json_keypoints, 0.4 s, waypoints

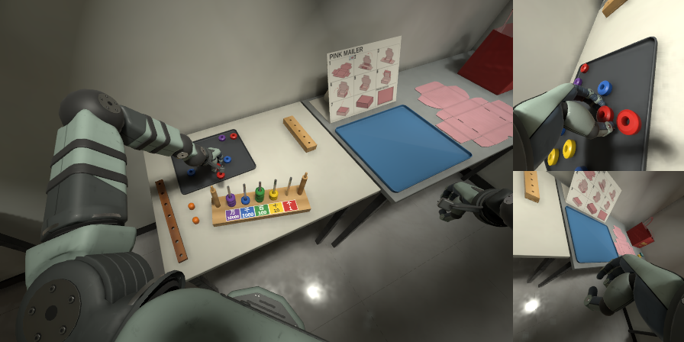R 478 -309 237, 0 0 -100, 99 -14 0, 9, tips 15 24 91, 15 55 91, 5 37 62, -9 34 55. L 540 353 19, 0 0 -100, -99 -14 0, 29, tips 12 -17 105, 20 -58 105, 5 -60 105, -8 -34 55. Base. Head 21 54. Camera 122 26 693, 54 20 -81, 35 -94 0
{"right": {"points": [477.4, -309.8, 356.8, 463.1, -307.2, 236.8, 492.0, -311.3, 236.8], "thumb": [14.7, 24.1, 90.7], "index": [15.0, 55.0, 91.3], "middle": [5.4, 36.7, 62.0], "ring": [-8.6, 34.1, 55.3]}, "left": {"points": [539.9, 352.9, 138.5, 515.5, 349.2, 18.6, 564.0, 355.9, 18.5], "thumb": [12.4, -17.3, 104.6], "index": [19.7, -57.8, 105.3], "middle": [5.2, -60.0, 105.0], "ring": [-8.4, -34.0, 55.3]}, "base": [0.0, 0.0, 0.000], "head": [0.359, 0.949]}

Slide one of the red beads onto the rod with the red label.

{"right": {"points": [477.4, -310.6, 356.6, 462.8, -307.9, 236.6, 492.3, -312.1, 236.6], "thumb": [14.3, 23.9, 90.7], "index": [15.0, 55.2, 92.3], "middle": [5.4, 37.0, 61.2], "ring": [-8.6, 34.1, 55.4]}, "left": {"points": [537.1, 325.2, 175.9, 521.4, 323.6, 55.9, 552.5, 327.9, 55.9], "thumb": [12.5, -23.6, 103.4], "index": [19.6, -56.5, 105.0], "middle": [5.2, -55.5, 104.2], "ring": [-8.4, -34.0, 52.3]}, "base": [0.0, 0.2, 0.000], "head": [0.357, 0.948]}
